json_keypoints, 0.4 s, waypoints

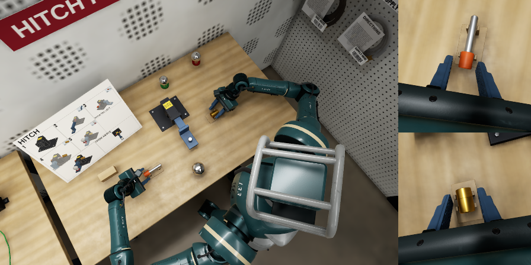R 418 -210 48, 16 55 -82, 96 -28 0, 42. L 464 229 40, 5 -57 -82, -93 26 -24, 40. Base. Camera 174 214 1179, 20 -25 -95, -76 -65 1
{"right": {"points": [398.4, -275.6, 146.0, 387.9, -200.9, 47.6, 447.7, -218.2, 47.8]}, "left": {"points": [457.6, 298.0, 138.2, 436.3, 237.2, 32.7, 492.1, 221.7, 47.2]}, "base": [0.0, 0.0, 0.000]}

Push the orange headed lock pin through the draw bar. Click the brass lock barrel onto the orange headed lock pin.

{"right": {"points": [397.5, -276.6, 140.5, 387.6, -200.5, 43.1, 447.4, -218.1, 43.2]}, "left": {"points": [456.5, 297.9, 132.8, 436.6, 237.4, 26.9, 490.8, 222.3, 41.4]}, "base": [0.7, 0.6, 0.001]}
